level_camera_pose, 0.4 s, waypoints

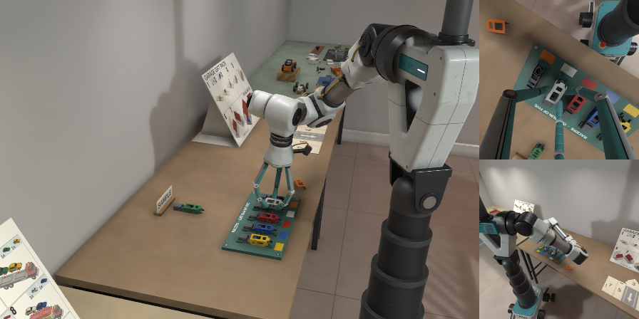R 117 702 1265, -4 99 15, -24 14 -96, 27, tips 0 -25 200, 14 10 200, -15 9 200. Base. Camera 746, 1 41 91, 100 -3 0
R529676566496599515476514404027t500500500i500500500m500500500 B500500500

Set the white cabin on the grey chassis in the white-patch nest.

R529677567494599509476508403012t500518495i493489497m508488496
